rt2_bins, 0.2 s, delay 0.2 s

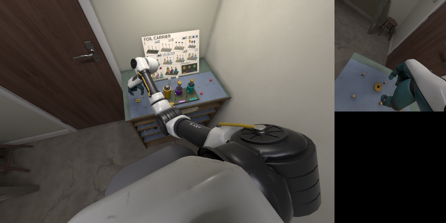R 577 -63 94, 0 0 -100, 36 93 0, 26, tips 15 18 124, 15 75 126, 6 44 74, -10 40 66, -21 39 60. Base. Camera 59 -31 672, 47 -22 -86, -42 -91 0

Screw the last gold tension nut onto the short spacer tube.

0 128 129 117 128 128 135 185 128 128 128 128 128 128 128 128 128 128 128 128 128 128 128 128 128 128
